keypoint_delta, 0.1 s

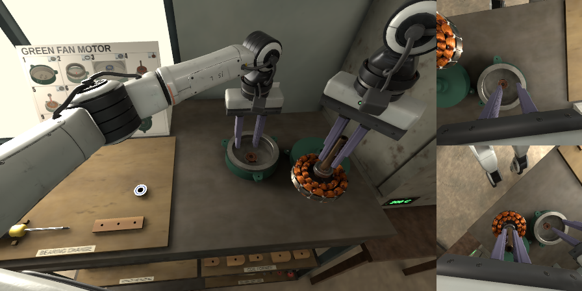R 239 347 270, 0 100 0, -70 0 72, 17. L 81 441 398, -1 100 -2, -100 -1 -7, 40. Base. Head 12 49. Camera 533, 0 75 66, 100 0 0

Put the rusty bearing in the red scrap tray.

R507496491488500512512500488 L521501505502501503502499505 B500500500
